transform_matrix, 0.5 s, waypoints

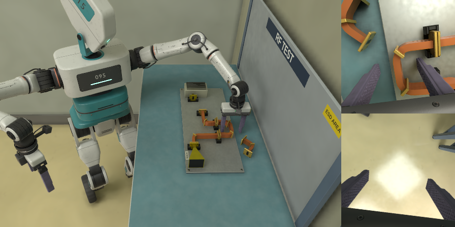R 457 -348 116, 2 -2 -100, 95 33 1, 124. L 504 527 29, 1 1 -100, -43 -90 -2, 79. Base. Camera 1235 -201 1019, -66 34 -67, 45 89 1
right matrix: -0.327 0.945 0.015 0.457 0.945 0.327 -0.022 -0.348 -0.026 0.007 -1.000 0.116; gripper: 0.124
left matrix: 0.901 -0.434 0.006 0.504 -0.434 -0.901 0.015 0.527 -0.001 -0.016 -1.000 0.029; gripper: 0.079
base: 0.000 0.000 0.000

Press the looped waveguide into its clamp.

left matrix: 0.919 -0.394 0.006 0.504 -0.394 -0.919 0.016 0.527 -0.001 -0.017 -1.000 0.063
